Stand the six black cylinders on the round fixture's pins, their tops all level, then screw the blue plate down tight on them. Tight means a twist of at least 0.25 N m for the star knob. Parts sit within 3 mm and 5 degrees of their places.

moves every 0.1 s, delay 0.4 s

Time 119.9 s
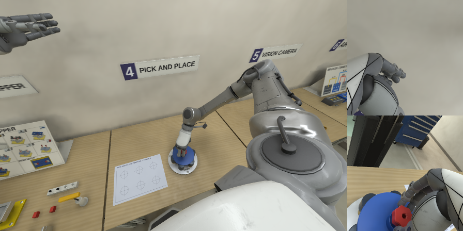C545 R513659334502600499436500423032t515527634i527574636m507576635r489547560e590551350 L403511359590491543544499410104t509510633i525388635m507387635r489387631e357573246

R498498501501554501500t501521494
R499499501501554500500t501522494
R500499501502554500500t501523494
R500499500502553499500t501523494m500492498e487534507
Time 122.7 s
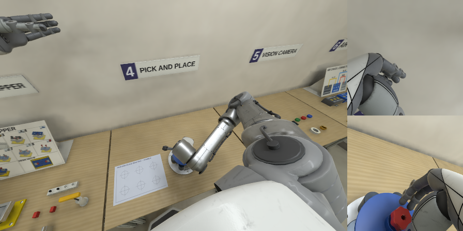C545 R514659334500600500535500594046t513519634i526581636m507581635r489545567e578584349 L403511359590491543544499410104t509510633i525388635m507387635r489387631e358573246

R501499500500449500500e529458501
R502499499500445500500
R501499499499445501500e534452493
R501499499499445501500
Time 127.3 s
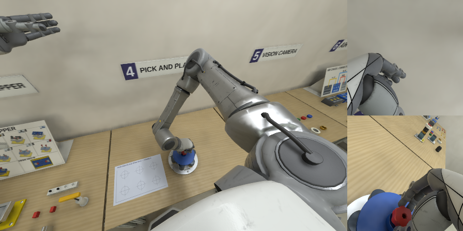C545 R514659334501600500599499512032t515527634i526575636m507576636r489544565e529545360 L403510359590491544544499410104t509510633i525388635m507387635r489387631e358573245

R500499499500554501500t502522494r500501498
R500499499500554501500t502522494r500502499
R500499499500554501500t502522494
R500499499500554501500t502522494
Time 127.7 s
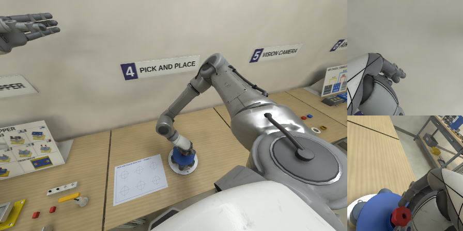C545 R514659334501600500584499446032t515527634i526575636m506576635r489545561e546550361 L403510358590491544544499410104t509510633i525388635m507387635r489387631e358573245

R499499499501554501500t502522494e549503488
R499499499501554501500t502522494
R499499499501554501500t502522494i498486496
R499499500500554501500t502522494m500489496
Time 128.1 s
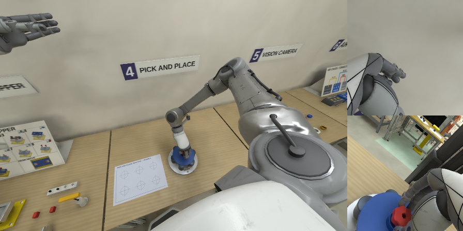C545 R514659334501600500520499402032t515527634i526575636m506576635r489547560e566552359 L403510358590491543544499410104t509510633i525388635m507387635r489387631e358573245

R499499500501553501500t502522494
R499499500501553501500t502522494
R499499500501554501500t502522494
R499499500501554501500t502523494i498487497
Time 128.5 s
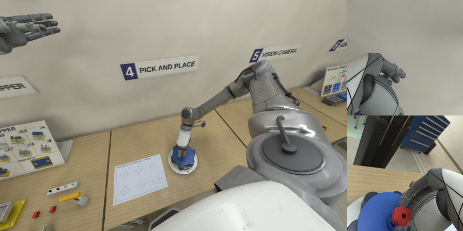C545 R513659334502600499444500417032t515527634i526575636m507576635r489547560e586552352 L403510359590491543544499410104t509510633i525388635m507387635r489387631e357573246

R499499500502554501500t502523494e506493496 Le500500501
R498499501502553501500t502523494
R499499501502554500500t502524493
R500499500502554500500t502524493i497489497m500491497
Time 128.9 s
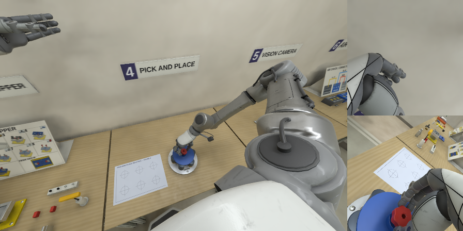C545 R513659334501600499402501481032t515526634i526574635m507575635r489547560e598549346 L402510359590491543544499410104t509510633i525388635m507387635r489387631e357573246

R500499500502553500500t503524493m500492497
R500499500502554499500t503525493
R500499500502554499500t503524493e471548509
R500499500502554499500t503524493
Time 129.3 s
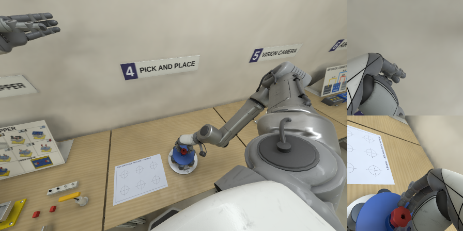C545 R513659334500600499417501556032t514525634i527573636m507574635r489547560e598554346 L402510359590491543544499410104t509510633i525388635m507387635r489387631e358572246

R500499500501554499500t503524493e462547505
R500499499501553499500t503525493
R500499499502538499500t503525493e472530501
R500499499502517499500t503525493
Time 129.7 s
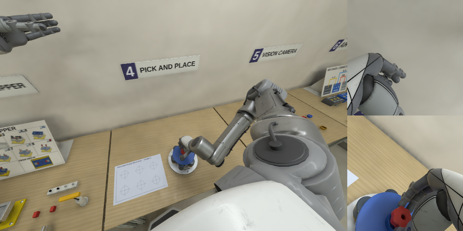C545 R514659334499600499482501598033t514525634i526573635m507574635r489547560e589573348 L402510359590491543544499410104t509510633i525388635m507387635r489387631e358573246

Rt503524493
Rt503524494
R500499499500499499500t503522494i498490497m500493498
Rt501510498i499495499m500497499
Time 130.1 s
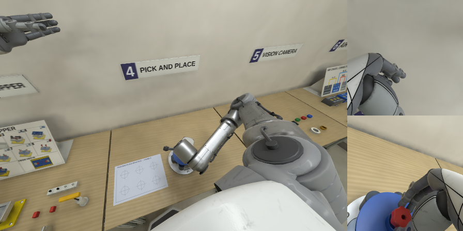C545 R514659334500600500535500594033t514525634i526573635m507574635r489547560e580585348 L403510359590491543544499410104t509510633i525388635m507387635r489387631e358573246

Rt500499500i500499500m500500499
Ri500501500m500501500
hold
R500499499t500500499i500501500m500501500
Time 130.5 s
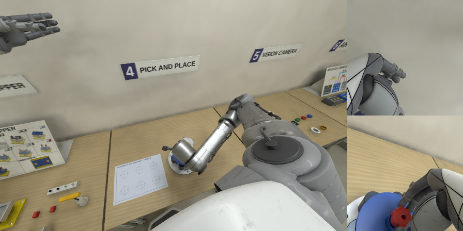C545 R514659334501600500536500593033t514525634i526574636m507574635r489547560e579586348 L403510359590491544544499410104t509510633i525388635m507387635r489387631e358573246

Rt500499500i500502500m500502500
Rt499496500i500506500m500505500r500499502
Rm500504500r500498505
Rt500499500r500497507
Rt500501500r500498507
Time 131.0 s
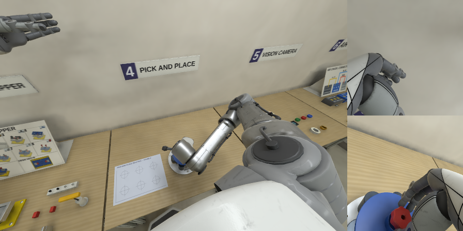C545 R514659334501600500535500594038t514522634i526576636m507576635r489547560e579585348 L403510359590491543544499410104t509510633i525388635m507387635r489387631e358573246

Rt500501500i500501500m500502501r500499505
R500500499t500499500r500500503
R500501499500485500500t500499500
R501500499500463501500r500500501
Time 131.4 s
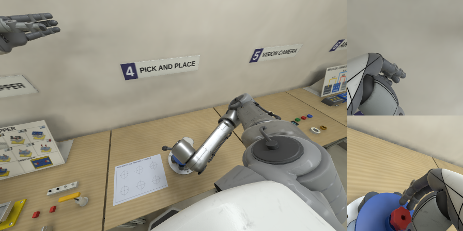C545 R513659334501600500535500594045t514520634i526581636m507580635r489544568e579585348 L403510359590491543544499410104t509510633i525388635m507387635r489387631e358573246

R501499500500449501500e531457501
R502498499500445501500
R501499499499445500500e534449495
R501498499499445501500
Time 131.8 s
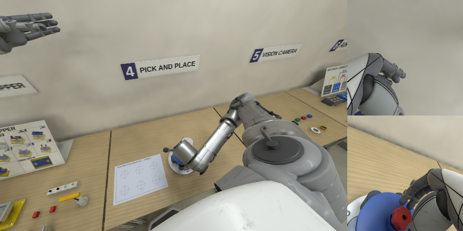C545 R513659334501600500512500599046t513519634i526582636m507582636r489544571e583581348 L403510359590491543544499410104t509510633i525388635m507387635r489387631e358573246

R501498500499445501500e524454491
R501498499499445501500
R501498499499445501500e507469497
R501498499498444501500
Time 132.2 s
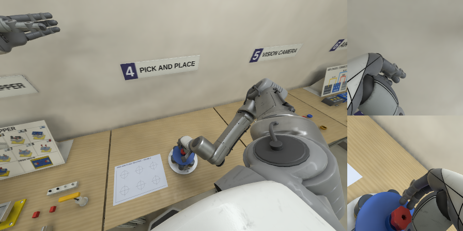C545 R513659334501600501431500572047t513519634i526582636m507582636r489543571e595562346 L403510359590491544544499410104t509510633i525388635m507387635r489387631e358573246

R501499500498445500500
R501499500499445500500
R501498500499446500500
R500498500499446499500
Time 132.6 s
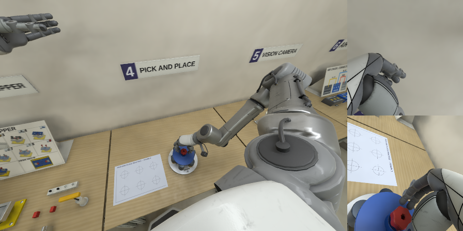C545 R513659334500600501401500511047t513519634i526582636m507582636r489543571e599549345 L403510359590491544544499410104t509510633i525388635m507387635r489387631e358573246

R499498499499445499500
R498499499499445499500
R499499499499445499500
R499499500500445499500
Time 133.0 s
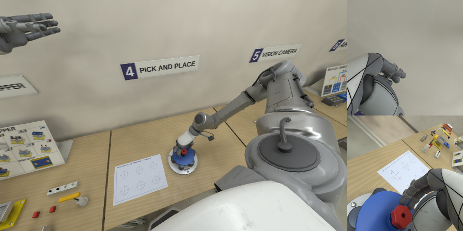C545 R513659334499600501428500430047t513519634i526582636m507582636r489543571e593550349 L403510359590491544544499410104t509510633i525388635m507387635r489387631e357573245

R499498499500445499500e442500518
R499498499500445498500
R499498499500445498500
R500499499501445499500
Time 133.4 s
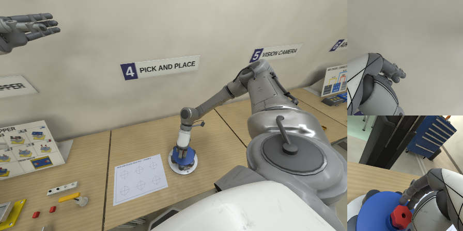C545 R514660334499600500489500401047t513519634i526582636m507582636r489543571e576552356 L403511359590491544544499410104t509510633i525388635m507387635r489387631e358573245

R500499499501445499500e444492505
R500499499501445499500
R499499499501445499500
R499498499501445499500
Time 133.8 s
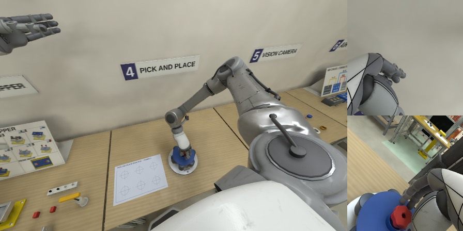C545 R514660334499600500563500422047t513519634i526582636m507582636r489543571e555551361 L403511359590491544544499410104t509510633i525388635m507387635r489387631e358573245

R500499499501445499500
R500499499501445499500e456490493
R500499498501461499500
R500498498501482499500
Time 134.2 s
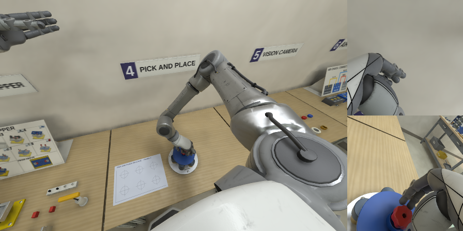C545 R514658334499600500600501500047t513519634i526582636m507582636r489543571e536546361 L403509358590491543544499410104t509510633i525388635m507387635r489387631e358572246

R501499499
Rt500501500i500498500m500498500
R501500500500500500500t501504500i500495500m500495500
Rt501505500i500494500m500494500
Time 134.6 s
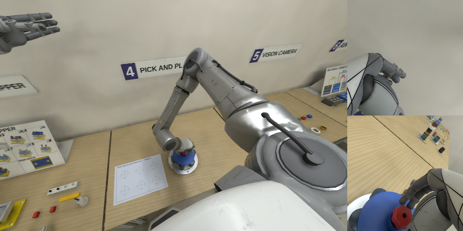C545 R514659334500600500590500543047t513519634i526582636m507582636r489543571e524543360 L403510359590491543544499410104t509510633i525388635m507387635r489387631e358573246

Rt501505500i500494500m500494500
Rt501504500i500494499m500499499
Rt501504500i499499499
Rt500502500i499497500m500496499
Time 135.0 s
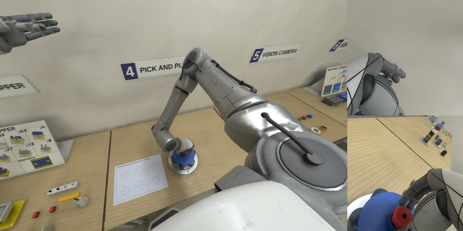C545 R514659334500600500590500543039t514522634i526577636m507578636r489543571e523543359 L403510359590491543544499410104t509510633i525388635m507387635r489387631e358573245

Rt501515496i498490498m499489497r500500498
Rt502527492i498483496m499484495r500500497
Rt503534488i498480494m499481493r500500497
Rt503533488r500500497
Rt503534488i497480494m499481493r500500497
R500499499500501500500t502529490i497483495m500483494r500500497
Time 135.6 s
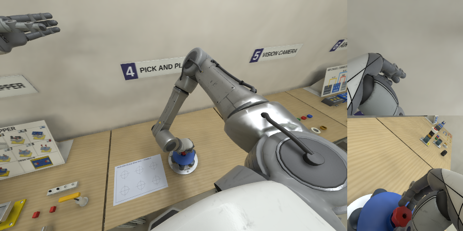C545 R514659334500600500590500543033t515526634i526575636m507576635r489544570e523543359 L403510359590491543544499410104t509510633i525388635m507387635r489387631e358573245

R501499499500516500500t502524493i498485496m500485495r500501497
R501499499500537500500t502528491i498483495m500484494r500501497
R501499499500551500500t502531489i497482494m499482493r500501497
R501499499500556501500t503534488i496480494m499481493r500501497
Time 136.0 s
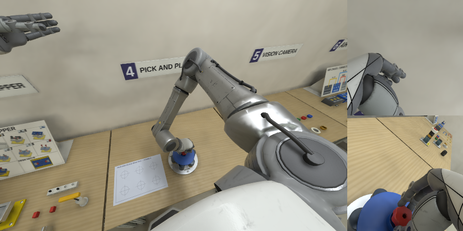C545 R514659334500600500590500543032t515527634i526574636m506576635r489544566e523543359 L403510359590491543544499410104t509510633i525388635m507387635r489387631e358573245

R501499499500555501500t503533488e541511503
R500499499500555501500t503533488r500501499
R500499498500555501500t503534488r500501499
R500499499500555501500t503533488
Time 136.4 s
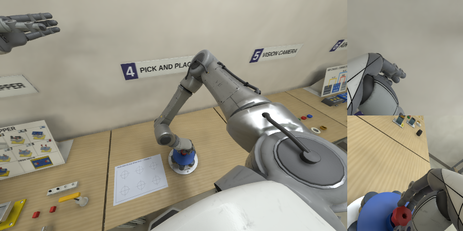C545 R514659334501600500600499490032t515527634i527574636m507576636r489545562e537547361 L403510358590491544544499410104t509510633i525388635m507387635r489387631e358573245

R499499499500555501500t503534488e551507493
R499499499500555501500t503534488
R499499499500555501500t502534488
R499499499501554501500t502534488e549501485
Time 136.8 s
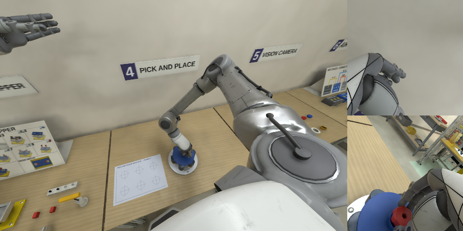C545 R514660334501600500553500415032t515527634i526574636m507575636r489546560e556551361 L403511358590491544544499410104t509510633i525388635m507387635r489387631e358573245

R499499499501555501500t502534488
R499499500501555501500t502534487
R499499500501555501500t502534487
R499499500501555501500t502534487
